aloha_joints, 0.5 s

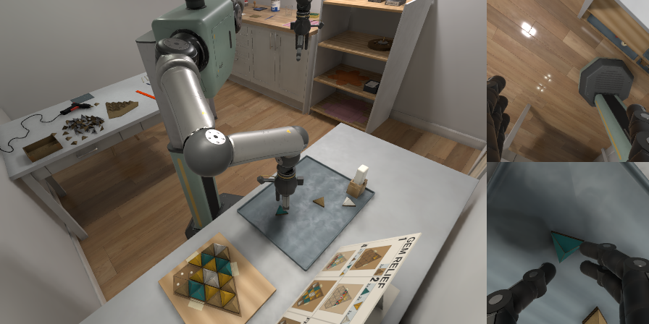R joints 73 59 -101 114 -69 -18 40, 407 -289 911, 0 1 -100, -21 98 1, 26, tips 0 -22 145, 23 21 147, 0 21 147, -23 102 129. L joints 0 122 1 129 -69 25 -136, 366 422 1194, 0 0 -100, 0 -100 0, 126, tips 0 76 145, 23 -74 147, 0 -74 147, -23 -74 147. Torso joints 874. Base. Camera 465 -870 1653, -24 69 -68, 96 26 -7
[-0.002, 2.136, 0.021, 2.245, -1.204, 0.442, -2.376, 1.00, 0.000, 0.076, 0.145, 0.023, -0.074, 0.147, 0.000, -0.074, 0.147, -0.023, -0.074, 0.147, 1.268, 1.024, -1.761, 1.987, -1.206, -0.318, 0.704, 0.20, 0.000, -0.022, 0.145, 0.023, 0.021, 0.147, 0.000, 0.021, 0.147, -0.023, 0.102, 0.129, 0.874, 0.000, 0.000, 0.000]

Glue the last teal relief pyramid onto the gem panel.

[-0.003, 2.136, 0.021, 2.245, -1.204, 0.442, -2.377, 1.00, 0.000, 0.076, 0.145, 0.023, -0.074, 0.147, 0.000, -0.074, 0.147, -0.023, -0.074, 0.147, 1.211, 0.994, -1.779, 1.924, -1.146, -0.355, 0.660, 0.20, 0.000, -0.022, 0.145, 0.023, 0.022, 0.147, 0.000, 0.021, 0.147, -0.023, 0.102, 0.130, 0.874, 0.000, 0.000, 0.000]
